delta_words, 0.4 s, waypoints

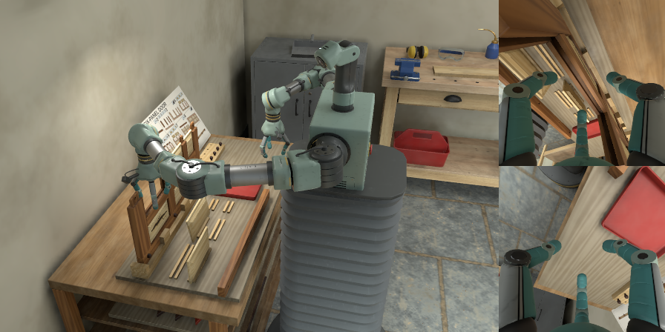R 73 1036 1757, 0 100 0, -97 0 26, 72, tips 0 -44 147, 38 22 146, -38 22 147. L -350 958 1333, 0 100 0, -97 0 26, 84, tips 0 50 147, 43 -25 147, -43 -25 147. Base. Camera 2012, -1 53 85, 100 3 0

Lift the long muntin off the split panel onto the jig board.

R right 0 tipaway 0 close 1t500500501i500500500m500499500 L left 8 down 33 away 2 cw 1 open 1t500500500i500500500m500500500 B500500500
